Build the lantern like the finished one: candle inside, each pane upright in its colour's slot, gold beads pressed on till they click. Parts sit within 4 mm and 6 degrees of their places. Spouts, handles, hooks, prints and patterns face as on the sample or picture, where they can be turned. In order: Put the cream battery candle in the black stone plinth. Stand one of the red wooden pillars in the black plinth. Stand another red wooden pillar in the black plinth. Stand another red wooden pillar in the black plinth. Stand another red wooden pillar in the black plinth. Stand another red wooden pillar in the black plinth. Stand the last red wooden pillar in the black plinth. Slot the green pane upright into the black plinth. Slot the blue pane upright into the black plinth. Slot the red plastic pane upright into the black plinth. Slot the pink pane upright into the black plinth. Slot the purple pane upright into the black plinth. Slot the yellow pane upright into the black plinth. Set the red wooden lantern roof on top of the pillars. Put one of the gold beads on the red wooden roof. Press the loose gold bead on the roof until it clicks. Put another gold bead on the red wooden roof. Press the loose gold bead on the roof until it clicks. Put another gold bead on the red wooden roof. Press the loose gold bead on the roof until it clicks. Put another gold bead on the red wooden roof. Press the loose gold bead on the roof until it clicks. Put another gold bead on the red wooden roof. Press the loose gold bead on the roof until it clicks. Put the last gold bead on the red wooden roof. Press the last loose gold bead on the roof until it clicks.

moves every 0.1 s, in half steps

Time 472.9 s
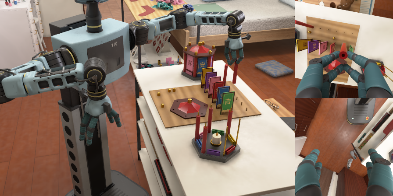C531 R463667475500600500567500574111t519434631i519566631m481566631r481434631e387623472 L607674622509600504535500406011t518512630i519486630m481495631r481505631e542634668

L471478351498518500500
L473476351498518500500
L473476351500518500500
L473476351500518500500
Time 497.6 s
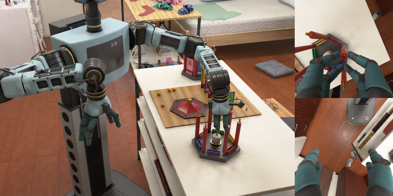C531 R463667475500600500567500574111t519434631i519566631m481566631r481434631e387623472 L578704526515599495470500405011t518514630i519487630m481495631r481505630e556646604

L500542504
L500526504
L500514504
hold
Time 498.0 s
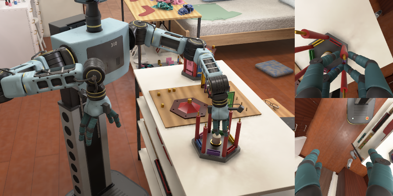C531 R463667475500600500567500574111t519434631i519566631m481566631r481434631e387623472 L578708526515599495470500405011t518514630i519487630m481495631r481505630e555649604

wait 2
Lt500493498i500511495m500512494r500488494
Lt499500500i500499500m500501500r500501500
Lt500502500i500498500m500498500r500502500
Lt500504500i500496500m500496500r500504500
Lt501508500i500492500m500487500r500513500
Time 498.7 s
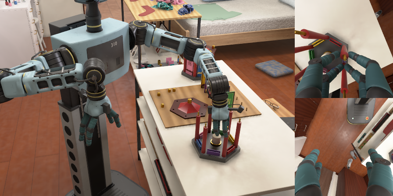C531 R463667475500600500567500574111t519434631i519566631m481566631r481434631e387623472 L578709526515599495470500405016t518516630i519485630m481493631r481508631e555649604

Lt501510501m500486500
Lt501506501i500496501m500488500r500511500
Lt500500501
Lt500497500
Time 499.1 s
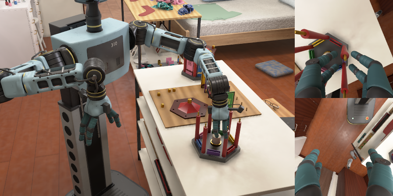C531 R463667475500600500567500574111t519434631i519566631m481566631r481434631e387623472 L578709526515599495470500405030t519524631i519478631m481480631r481520631e555649604

hold
L500484502m500499500
L500460502
L500430510500496502500
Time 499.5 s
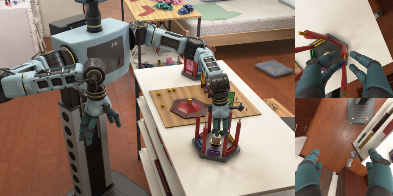C531 R463667475500600500567500574111t519434631i519566631m481566631r481434631e387623472 L579705526515599495470500405027t519522631i519479631m481479631r481521631e556648604

L505400524502488504500
L512390549502482506500
L522398579502478506500
L531420609502478506500
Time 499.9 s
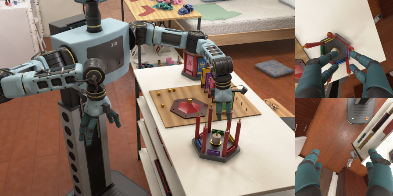C531 R463667475500600500567500574111t519434631i519566631m481566631r481434631e387623472 L580691532513599497477500403027t519522631i519479631m481479631r481521631e558642609

L538444628502478508500
L541466640502476508500
L543482646502476508500
L543496648502476508500e491492613
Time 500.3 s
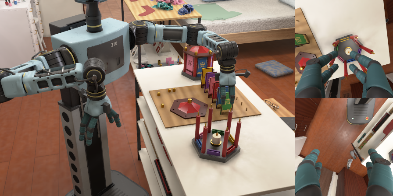C531 R463667475500600500567500574111t519434631i519566631m481566631r481434631e387623472 L586684552510599498489500401027t519522631i519479631m481478631r481521631e559640626

L543508648502476508500e483488613
L541518646500476508500e477490607
L541528644500476508500e473496597
L541536642500476508500
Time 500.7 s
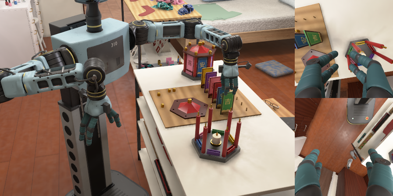C531 R463667475500600500567500574111t519434631i519566631m481566631r481434631e387623472 L594687578505600499504499400027t519522631i519479631m481478631r481521631e556638644

L541544640500476508500
L538550636500476506500
L536556634500476506500
L534558621500480506500
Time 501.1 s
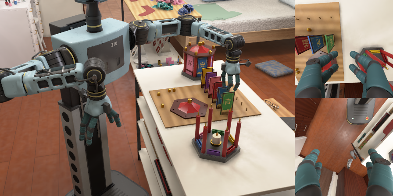C531 R463667475500600500567500574111t519434631i519566631m481566631r481434631e387623472 L600695600501600500517499401027t519522631i519479631m481478631r481521631e550638657

L527556601
L520548575
L512538547
L505526526
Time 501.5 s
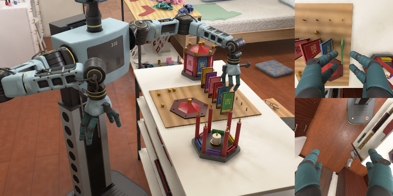C531 R463667475500600500567500574111t519434631i519566631m481566631r481434631e387623472 L604703611499600500521500402027t519522631i519479631m481478631r481521631e547638662

L500516510
L498510504
hold
hold
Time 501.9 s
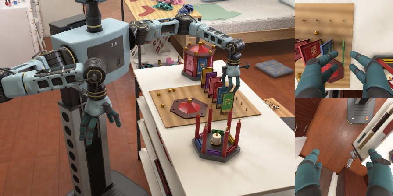C531 R463667475500600500567500574111t519434631i519566631m481566631r481434631e387623472 L604705612500600500521500402027t519522631i519479631m481478631r481521631e547639662

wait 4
L496498498
hold
hold
L498498498
hold
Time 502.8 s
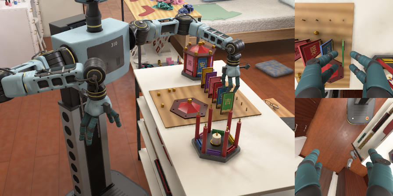C531 R463667475500600500567500574111t519434631i519566631m481566631r481434631e387623472 L604705612500600500521500402027t519522631i519479631m481478631r481521631e547639662

hold
hold
L496516504500498500500t500495500i500505500m500505500r500495500
L496532506
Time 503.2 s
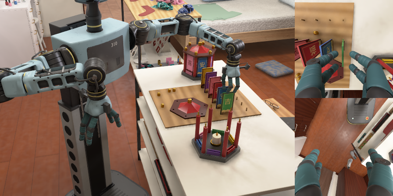C531 R463667475500600500567500574111t519434631i519566631m481566631r481434631e387623472 L604706612500600500521500402023t519520631i519480631m481480631r481520631e547639662

L496540506i500505500m500505500
L498536504t500499500i500501500m500501500r500499500
L498526502t500496499i500508498m500508498r500493498
L498516502t500498500i500502500m500502500r500498500
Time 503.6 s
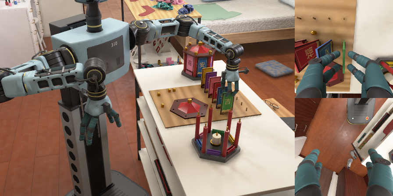C531 R463667475500600500567500574111t519434631i519566631m481566631r481434631e387623472 L604712612499600500522500402014t519516631i519486631m481485631r481515630e547640661

Lt500495498i500509497m500509497r500492497
Lt500501500i500499500m500499500r500501500
Lt500495498i500508497m500508497r500493497
L498500500t500501502i500496502m500497502r500503502
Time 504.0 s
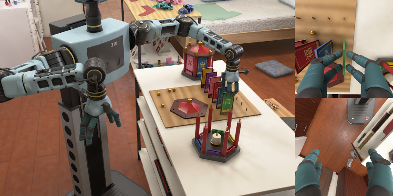C531 R463667475500600500567500574111t519434631i519566631m481566631r481434631e387623472 L604712612500600500522500402006t519513629i519490629m481490629r481511629e547640661

Lt500501501
Li500495502m500495502
Lt500499500i500500501m500500501r500501501
Lt500496500i500505500m500505500r500496500
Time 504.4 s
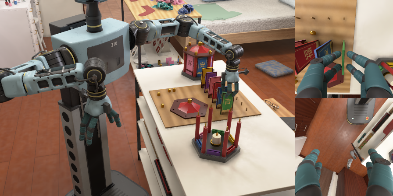C531 R463667475500600500567500574111t519434631i519566631m481566631r481434631e387623472 L604713612500600500522500402011t519514631i519487631m481487631r481514631e547640661

L496500502r500495500
Lt500496500i500506500m500506500r500495500
Lt500496500i500505500m500505500r500495500
L496500500t500499500m500501500r500499500
Lt500495498i500509496m500509496r500491496
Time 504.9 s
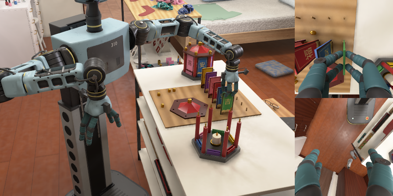C531 R463667475500600500567500574111t519434631i519566631m481566631r481434631e387623472 L603713612500600500522500402002t519510631i519492632m481491632r481510632e547640662

Lt500490495i500517491m500517491r500483491
Lt500486493i500521487m500522487r500478488
hold
hold
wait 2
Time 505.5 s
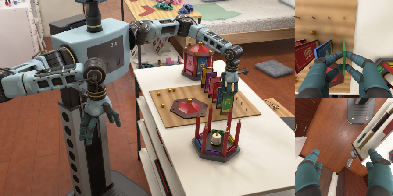C531 R463667475500600500567500574111t519434631i519566631m481566631r481434631e387623472 L603713612500600500522500402000t519509630i519493631m481493631r481509631e547640662

L498484500
L498462500
L498444500500494498500
L498440500500484498500
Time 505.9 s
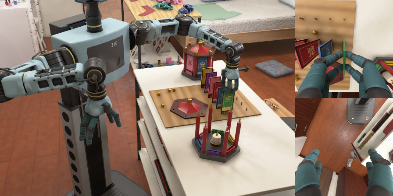C531 R463667475500600500567500574111t519434631i519566631m481566631r481434631e387623472 L603708612500600500523500403000t519509630i519493631m481493631r481509631e547639662

L496446496500472500500
L494452492500460500500
L493458486500454500500
L491462482500450500500
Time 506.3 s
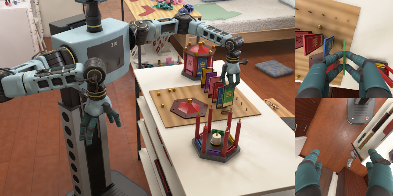C531 R463667475500600500567500574111t519434631i519566631m481566631r481434631e387623472 L603700611500600500543500410000t519509630i519493631m481493631r481509631e546638663

L489464478500448500500
L487466477500448500500
L487468473500448500500
L487470471500448500500
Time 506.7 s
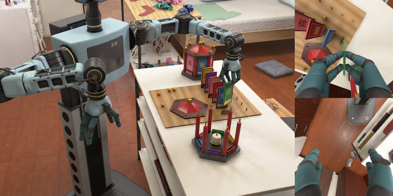C531 R463667475500600500567500574111t519434631i519566631m481566631r481434631e387623472 L601695607501600500567499426000t519509630i519493631m481493631r481509631e547638662

L485474469500448502500
L485474469500448502500
L485476469500448500500
L484476467500448500500
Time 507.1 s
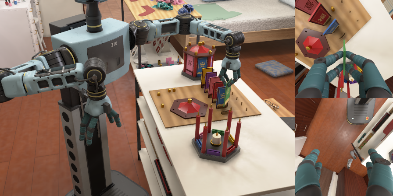C531 R463667475500600500567500574111t519434631i519566631m481566631r481434631e387623472 L599691602500600500585500448000t519509630i519493631m481493631r481509631e548638660

L484478467500448500500
L484478467500448500500
L484478467500448500500e511494483
L484478467500448500500
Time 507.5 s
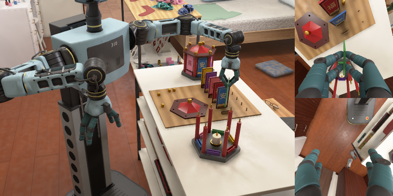C531 R463667475500600500567500574111t519434631i519566631m481566631r481434631e387623472 L597688596500600500597500474000t519509630i519493631m481493631r481509631e550638657

L484476467500448500500
L482478467498448500500
L482478467498448500500
L484478467500448500500
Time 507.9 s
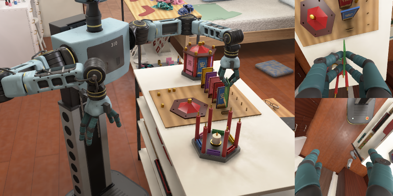C531 R463667475500600500567500574111t519434631i519566631m481566631r481434631e387623472 L595685592500600500600500499000t519509630i519493631m481493631r481509631e551637655

L484478467500448500500
L484478467500448500500
L484478467500448500500
L484478467500448500500
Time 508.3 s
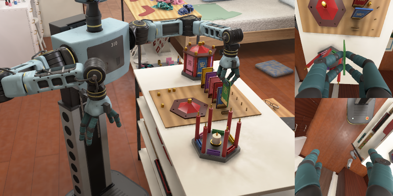C531 R463667475500600500567500574111t519434631i519566631m481566631r481434631e387623472 L593681586500600500595500531000t519509630i519493631m481493631r481509631e553637651

L484478467500446500500
L484478467500446500500
L484478467498448500500
L484478467498448500500
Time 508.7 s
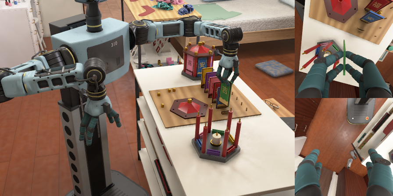C531 R463667475500600500567500574111t519434631i519566631m481566631r481434631e387623472 L591678580500600500582500557000t519509630i519493631m481493631r481509631e555637647

L483478469500448500500
L482478467500448500500
L484478467500448500500
L484478467500448500500
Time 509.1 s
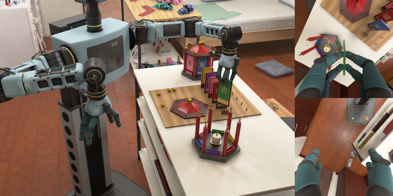C531 R463667475500600500567500574111t519434631i519566631m481566631r481434631e387623472 L588675575500600500563500578000t519509630i519493631m481493631r481509631e556637643

L484480467500448500500
L484480467500448500500
L482482465500452500500e509490470
L482484463498460500500
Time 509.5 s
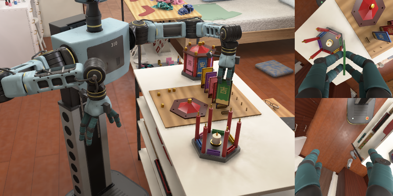C531 R463667475500600500567500574111t519434631i519566631m481566631r481434631e387623472 L586672570500600500542500591000t519509630i519493631m481493631r481509631e558636638

L482492465498472500500
L487500473
L489508482
L494510492
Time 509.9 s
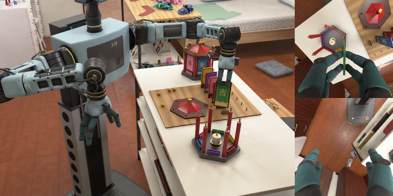C531 R463667475500600500567500574111t519434631i519566631m481566631r481434631e387623472 L584672564500600500530500595000t519509630i519493631m481493631r481509631e558635635

hold
L498504500
L498500500500500498500
hold
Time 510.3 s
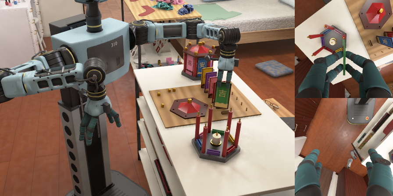C531 R463667475500600500567500574111t519434631i519566631m481566631r481434631e387623472 L584673564500600500530500595000t519509630i519493631m481493631r481509631e558636635

hold
L498498502500500500500
hold
L500500500
L500504498500500498500
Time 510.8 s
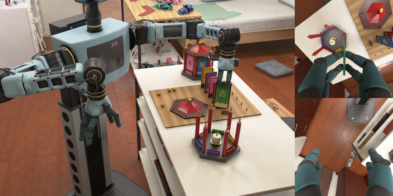C531 R463667475500600500567500574111t519434631i519566631m481566631r481434631e387623472 L584673564501600500530500595000t519509630i519493631m481493631r481509631e558636634

L498506496
L498510498
L498510500
L498510502
